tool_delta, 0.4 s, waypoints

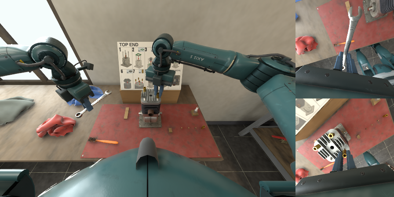R 51 320 345, 0 100 0, 92 0 -40, 12. L -239 305 250, -1 100 1, 85 1 -53, 12. Base. Head 0 46. Camera 592, 0 72 70, 100 0 0

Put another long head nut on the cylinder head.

R500500510500500500488 L500500500500500500488 B500500500
